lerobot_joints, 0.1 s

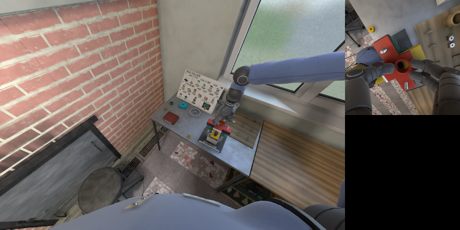R joints 105 50 -126 118 -66 0 -144, 631 -320 998, -4 0 -100, 47 -88 -2, 33, tips 0 -29 159, 15 27 160, -15 27 160. Torso joints 858. Base. Head 2 50. Camera 134 -5 1670, 64 3 -77, 4 -100 0
{"j1.pos": 105.4, "j2.pos": 50.3, "j3.pos": -125.7, "j4.pos": 117.9, "j5.pos": -65.5, "j6.pos": -0.5, "j7.pos": -143.7, "grip.pos": 22, "thumb_x.pos": 0.0, "thumb_y.pos": -28.8, "thumb_z.pos": 159.2, "index_x.pos": 15.2, "index_y.pos": 26.9, "index_z.pos": 160.1, "middle_x.pos": -15.2, "middle_y.pos": 26.7, "middle_z.pos": 160.2, "t1.pos": 858.5, "forward.pos": 0.0, "left.pos": 0.0, "turn_left.pos": 0.0, "pan.pos": 2.0, "tilt.pos": 50.0}

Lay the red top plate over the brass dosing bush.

{"j1.pos": 105.2, "j2.pos": 50.3, "j3.pos": -125.7, "j4.pos": 117.8, "j5.pos": -65.5, "j6.pos": -0.5, "j7.pos": -143.7, "grip.pos": 12, "thumb_x.pos": 0.0, "thumb_y.pos": -20.9, "thumb_z.pos": 155.8, "index_x.pos": 15.2, "index_y.pos": 21.1, "index_z.pos": 158.1, "middle_x.pos": -15.2, "middle_y.pos": 19.7, "middle_z.pos": 157.3, "t1.pos": 858.5, "forward.pos": 0.0, "left.pos": 0.0, "turn_left.pos": 0.0, "pan.pos": 2.1, "tilt.pos": 50.0}
